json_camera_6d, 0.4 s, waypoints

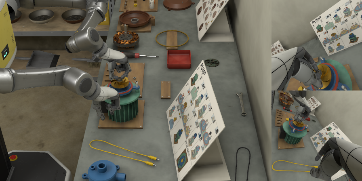R -103 84 1618, 4 80 59, 76 -41 51, 13, tips 15 30 134, 16 71 135, 7 47 81, -11 43 72. L -69 -51 1861, 4 81 59, -95 22 -23, 0, tips 18 -39 122, 19 -64 124, 7 -47 80, -11 -43 71. Base. Camera 1246, -4 -81 -59
{"right": {"position": [-0.103, 0.084, 1.618], "rotation": [-0.653, -0.425, 0.626, 0.756, -0.414, 0.507], "gripper": 0.013, "thumb": [0.015, 0.030, 0.134], "index": [0.016, 0.071, 0.135], "middle": [0.007, 0.047, 0.081], "ring": [-0.011, 0.043, 0.072]}, "left": {"position": [-0.069, -0.051, 1.861], "rotation": [0.316, 0.549, -0.774, -0.948, 0.218, -0.232], "gripper": 0.000, "thumb": [0.018, -0.039, 0.122], "index": [0.019, -0.064, 0.124], "middle": [0.007, -0.047, 0.080], "ring": [-0.011, -0.043, 0.071]}, "base": [0.000, 0.000, 0.000]}

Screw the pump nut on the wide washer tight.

{"right": {"position": [-0.103, 0.085, 1.617], "rotation": [-0.653, -0.425, 0.626, 0.756, -0.414, 0.507], "gripper": 0.013, "thumb": [0.015, 0.030, 0.134], "index": [0.016, 0.072, 0.135], "middle": [0.007, 0.047, 0.080], "ring": [-0.011, 0.043, 0.072]}, "left": {"position": [-0.068, -0.051, 1.862], "rotation": [-0.382, 0.561, -0.734, -0.923, -0.197, 0.330], "gripper": 0.000, "thumb": [0.018, -0.044, 0.120], "index": [0.020, -0.058, 0.121], "middle": [0.007, -0.047, 0.076], "ring": [-0.011, -0.043, 0.069]}, "base": [0.000, 0.000, 0.000]}
